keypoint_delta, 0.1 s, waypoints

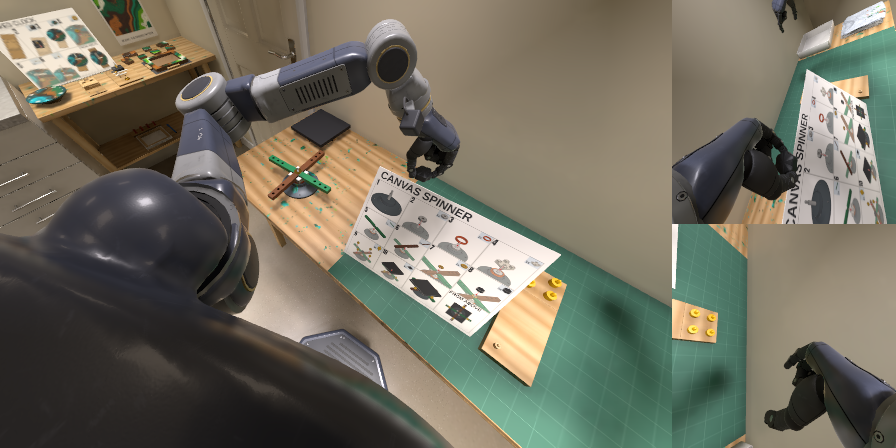R 752 344 86, 40 92 5, -13 0 99, 47, tips 15 5 124, 14 89 125, 6 44 74, -10 40 66, -21 39 59. L 187 345 350, 0 100 -1, -100 0 3, 17, tips 15 -25 124, 15 -68 125, 6 -45 62, -10 -43 56, -22 -42 51. Base. Head 34 57. Camera 676, 0 84 54, 100 0 0

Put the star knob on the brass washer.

R499500500502499495501500504t500500500i500499500m500500500r500500500l500500499 L500500500515500499484500501t503473491i504525491m500501501r500501500l500500500 B521584521 E499499
